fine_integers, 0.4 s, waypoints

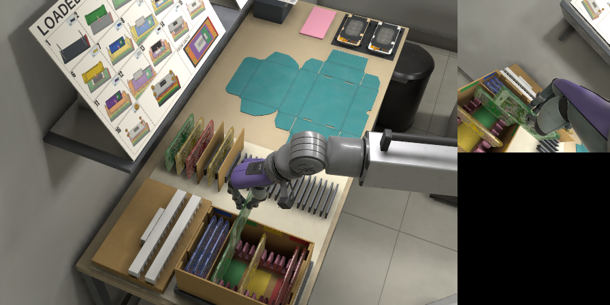R 700 422 223, 1 -1 -100, 93 38 0, 4, tips 15 39 122, 24 58 122, 7 57 123, -8 28 64, -17 31 57. Base. Camera 292 946 1205, 42 -48 -77, -76 -65 0
70012,42236,22312,17439,26005,-35,366,1515,3891,12170,2362,5829,12203,704,5685,12283,-753,2802,6437,-1692,3088,5692,0,0,0

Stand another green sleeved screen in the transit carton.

66295,48048,22066,17302,26201,42,0,1599,5031,11745,2252,5528,12110,609,4881,11925,-773,2809,6383,-1648,3096,5764,-8,-11,0
